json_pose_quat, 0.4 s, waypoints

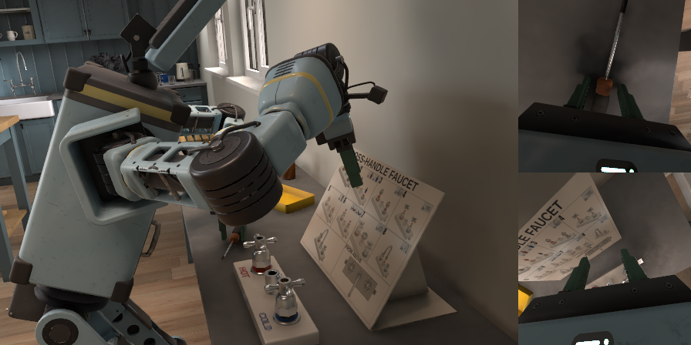R 466 -354 307, 29 -7 -96, -39 -92 -5, 56. L 297 88 21, 0 0 -100, -88 48 0, 48. Base. Camera 111 -1109 570, 21 93 -29, 97 -24 -7
{"right": {"position": [0.466, -0.354, 0.307], "rotation": [0.006, 0.969, -0.199, 0.149], "gripper": 0.056}, "left": {"position": [0.297, 0.088, 0.021], "rotation": [0.001, 0.508, -0.861, 0.001], "gripper": 0.048}, "base": [0.000, 0.000, 0.000]}

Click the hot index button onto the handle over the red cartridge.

{"left": {"position": [0.297, 0.103, 0.161], "rotation": [-0.012, 0.473, -0.881, 0.008]}}
